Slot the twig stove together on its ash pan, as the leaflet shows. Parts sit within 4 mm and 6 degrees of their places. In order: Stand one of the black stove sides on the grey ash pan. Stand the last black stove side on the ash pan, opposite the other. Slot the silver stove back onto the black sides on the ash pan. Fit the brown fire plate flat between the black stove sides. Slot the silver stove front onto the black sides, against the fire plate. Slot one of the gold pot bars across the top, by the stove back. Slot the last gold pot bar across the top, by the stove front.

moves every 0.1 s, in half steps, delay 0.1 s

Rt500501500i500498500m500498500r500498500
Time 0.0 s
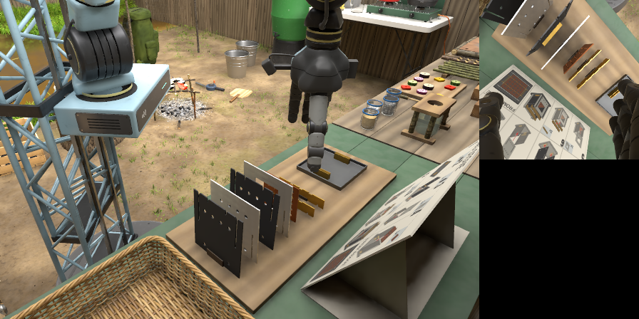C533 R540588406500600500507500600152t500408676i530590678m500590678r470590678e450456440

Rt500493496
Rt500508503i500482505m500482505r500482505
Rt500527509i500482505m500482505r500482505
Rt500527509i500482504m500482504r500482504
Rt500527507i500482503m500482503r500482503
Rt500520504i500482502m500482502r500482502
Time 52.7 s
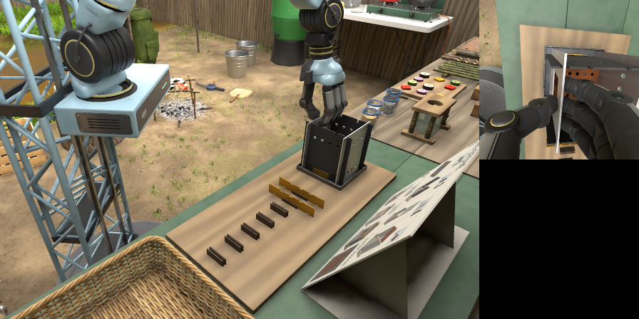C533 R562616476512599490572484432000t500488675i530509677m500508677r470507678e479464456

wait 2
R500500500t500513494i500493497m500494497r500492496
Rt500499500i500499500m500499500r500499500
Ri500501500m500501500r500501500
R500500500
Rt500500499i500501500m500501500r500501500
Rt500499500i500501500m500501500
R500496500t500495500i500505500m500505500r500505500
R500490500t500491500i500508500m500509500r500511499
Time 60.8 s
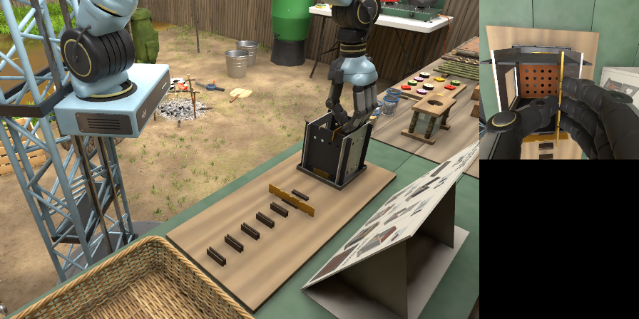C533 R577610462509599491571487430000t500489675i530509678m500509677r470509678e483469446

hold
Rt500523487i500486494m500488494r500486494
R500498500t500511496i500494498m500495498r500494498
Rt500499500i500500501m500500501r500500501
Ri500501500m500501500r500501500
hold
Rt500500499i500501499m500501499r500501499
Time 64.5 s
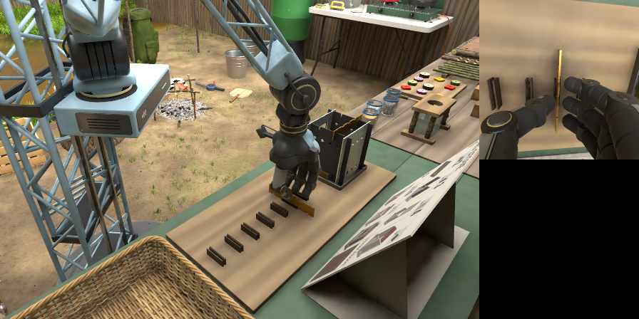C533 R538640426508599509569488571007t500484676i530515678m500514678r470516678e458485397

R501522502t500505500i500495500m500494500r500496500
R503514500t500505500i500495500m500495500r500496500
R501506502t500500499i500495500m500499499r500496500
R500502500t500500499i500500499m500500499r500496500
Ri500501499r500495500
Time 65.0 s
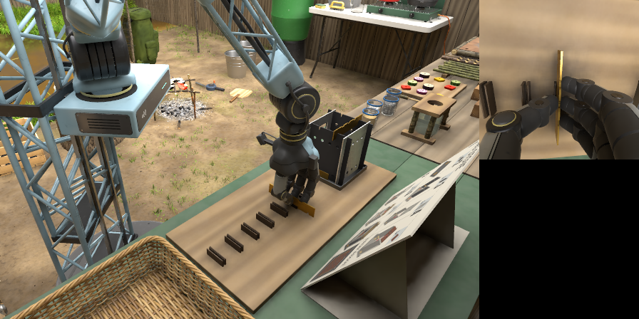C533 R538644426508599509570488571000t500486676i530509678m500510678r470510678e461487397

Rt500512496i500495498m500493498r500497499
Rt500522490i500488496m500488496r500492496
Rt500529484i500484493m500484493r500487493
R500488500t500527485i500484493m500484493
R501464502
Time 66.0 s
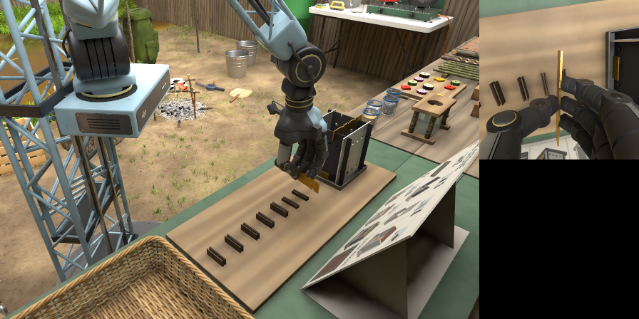C533 R542624431510599505585489551000t500489675i530508678m500509678r470509678e456475406

R534414544497566500500e499442594
R536416546499566498500e500448592
R538420549500566497500e502458588
R541430557502566499500e508468583
R542444566502566499500e518478576
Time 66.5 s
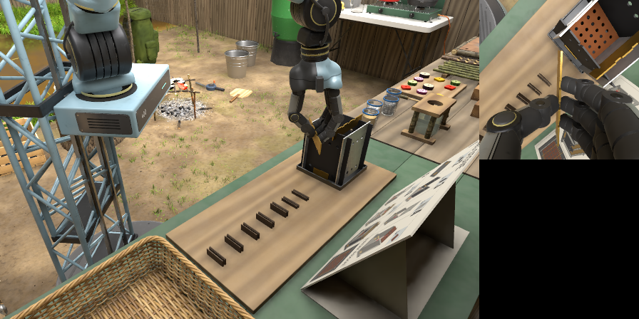C533 R553601444512599497599488488000t500489675i530508678m500509678r470509678e456459435

R543466570500564497500e530490562
R540490570500558497500
R538508569500554497500
R536522570502550499500
R536530570502544499500
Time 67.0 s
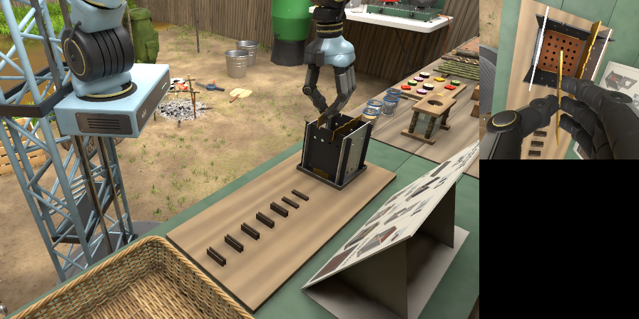C533 R563599462510599492579487441000t500489675i530508678m500509678r470509678e467459448

R528530556500528497500
R521522539499514498500
R507510520
hold
R500498500t500525486m500484492
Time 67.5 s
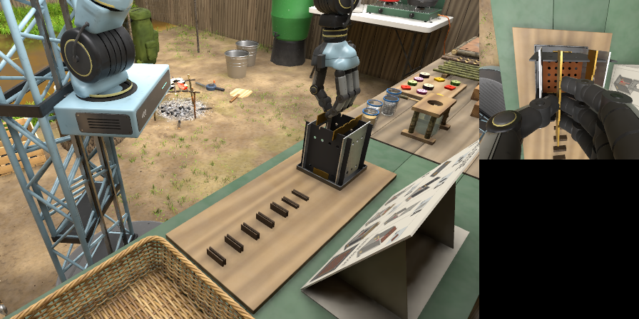C533 R567604471509599490570486430000t500489675i530508678m500509678r470509678e474462453

hold
hold
hold
R500504500502502499500
R502510499504504499500
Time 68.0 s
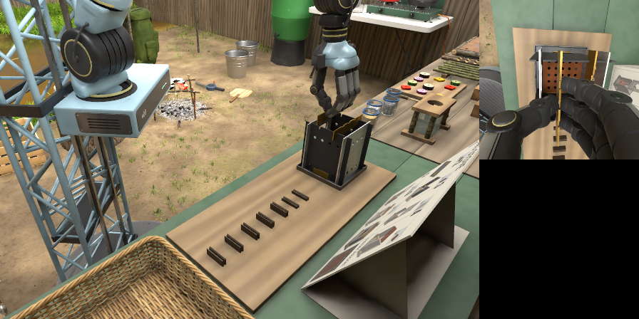C533 R567604471510599491570486430000t500489675i530508678m500509678r470509678e475462453

R502516499
R502518499
R500518500
R500518500e510508493
R499514498e508508494
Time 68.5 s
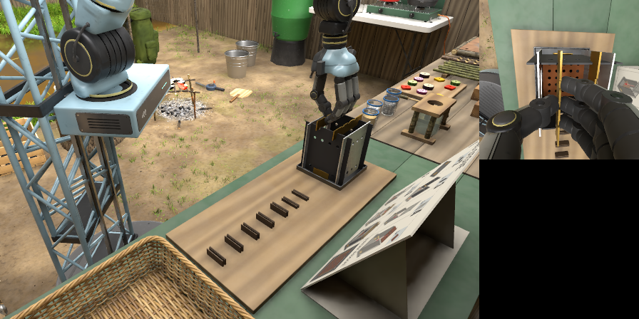C533 R568608471510599492569488429000t500489675i530508678m500509678r470509678e477464451

R499512498e508506497
Re504502499
hold
R500502500
hold
Rt500519491i500488495m500488495r500490496
Rt500507497i500496498m500496498r500496498
R500500500t500499500i500501500m500501500r500501500
hold
Rt500499500
Ri500501500m500501500r500501500
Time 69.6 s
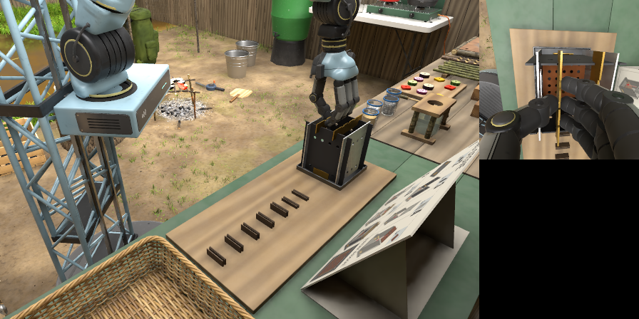C533 R568609471510599492569487429001t500487676i530510678m500511678r470511678e478465451

Rt500498500i500503500m500503500r500503500
R500498500t500493500i500508500m500508500r500507500
R502490499t500488500i500510500m500510500r500510500
R502470499t500487500i500512500m500511500r500511500
R498448501t500484500i500512500m500511500r500512500
R490416510t500486500i500512500m500511500r500512500
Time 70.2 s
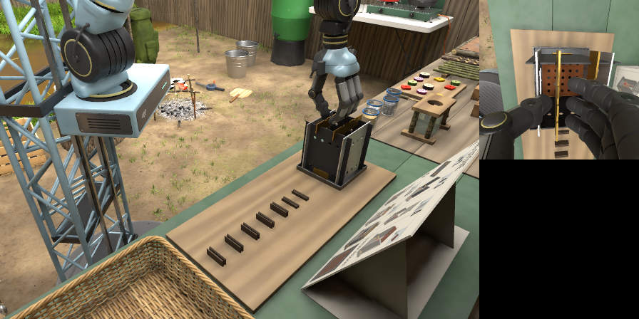C533 R568604471510599492569487429027t500473676i530524678m500524678r470524678e475463452

R481394518t500491500i500509500m500509500r500509500
R479390522m500506500e430462523
R479404522e439470522
R483434515e456480517
R489458508
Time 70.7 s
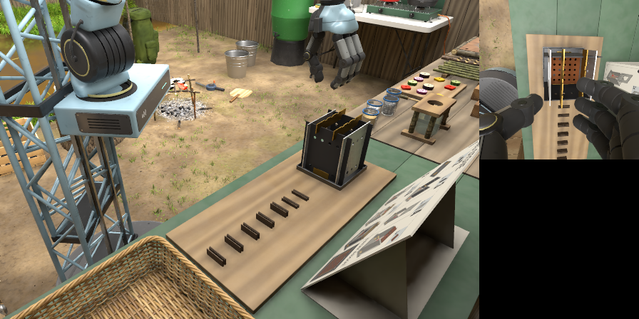C533 R563580476510599492569487429044t500465676i530533678m500533678r470533678e458454458

R495480504
hold
hold
hold
hold
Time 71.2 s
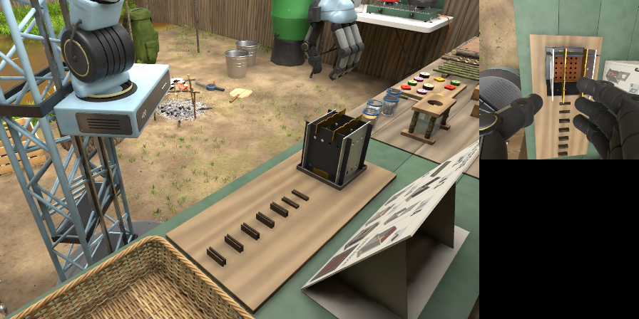C533 R562577476510599492569487429045t500465676i530533678m500533678r470533678e457453458

hold
hold
hold
hold
hold
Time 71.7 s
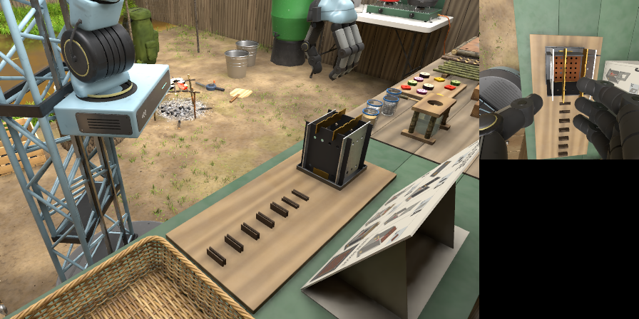C533 R562577476510599492569487429045t500465676i530533678m500533678r470533678e457453458

done
